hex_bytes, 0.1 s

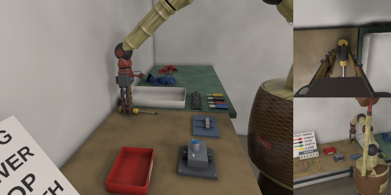R -107 380 853, 1 100 0, 22 0 97, 46. Camera 412, -2 36 93, 100 4 0

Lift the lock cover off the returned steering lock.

7FD7FF754800800800A6E
